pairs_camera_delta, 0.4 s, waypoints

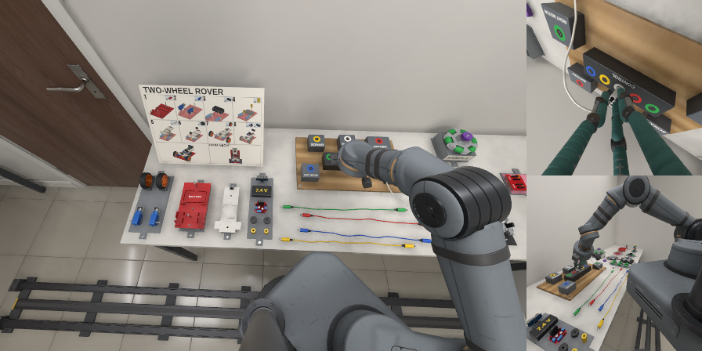R 333 -76 817, 35 -12 93, -36 90 25, 20. Base. Camera 781, 0 -46 -89

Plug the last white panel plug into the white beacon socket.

position x=-3 y=+5 z=-34 rotation rx=+0.3 ry=+0.4 rz=-0.2 | base forward=+0 left=+0 turn_left=+0.0
